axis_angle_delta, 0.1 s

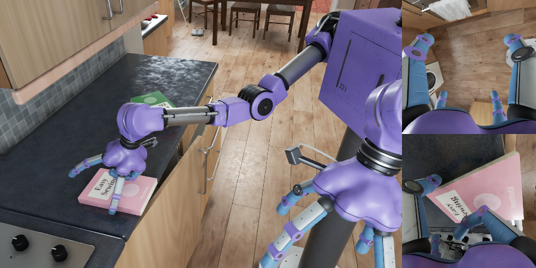R 827 -73 31, 33 -6 -94, 17 99 0, 167, tips 0 -93 179, -27 0 118, 0 94 179, -139 0 161. L 461 412 273, 30 11 -95, 14 -99 -7, 195, tips 0 110 179, 110 0 179, 0 -110 179, -110 0 179. Camera 730 654 740, -19 -78 -59, -97 23 0

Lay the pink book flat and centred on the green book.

right position: 0.0 0.0 -1.0; rotation: 0.08 -0.99 0.14 0.1; gripper: 16.7; thumb: 0.0 0.1 0.0; index: 0.1 0.0 -0.5; middle: 0.0 0.0 0.0; ring: -0.2 0.0 -0.1
left position: 0.0 0.0 0.0
